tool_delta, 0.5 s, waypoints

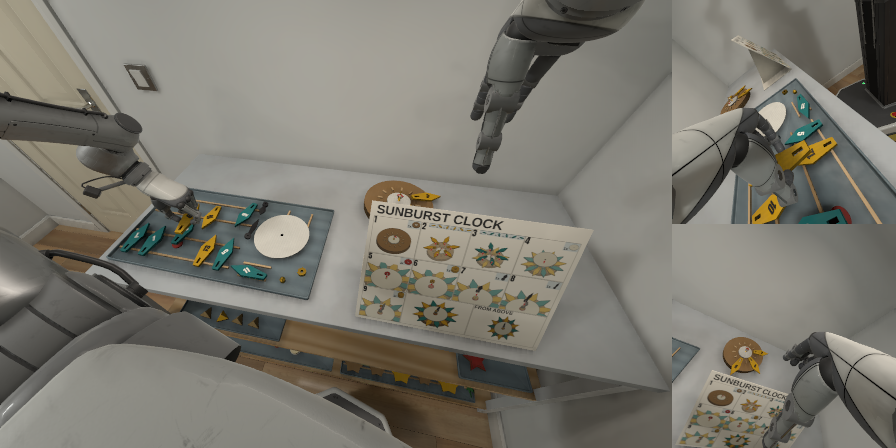R 174 152 277, 0 100 0, 44 0 90, 104, tips 9 -10 133, 25 112 135, 7 113 135, -11 113 131. L -419 521 457, -1 100 1, -99 -1 14, 16, tips 16 -28 122, 18 -73 123, 7 -47 73, -11 -43 65. Base. Head 26 49. Camera 1477, 0 76 65, 100 0 0

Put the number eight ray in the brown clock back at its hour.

R501501500t500500500i500500500r500500500 L386425447500498472486t500495499i501505498m500500497r500499498 B500500500
